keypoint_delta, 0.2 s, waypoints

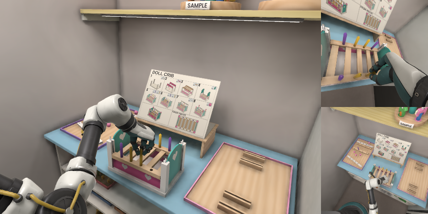R -56 448 615, -5 100 0, 89 4 45, 3, tips 15 35 125, 23 50 126, 6 55 125, -10 41 60, -21 40 55. Base. Camera 601, 1 40 92, 100 -3 0

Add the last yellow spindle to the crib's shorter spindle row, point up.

R499506500505499501497499497t501506498i500501500m500499499r500500500l500500500 B500500500
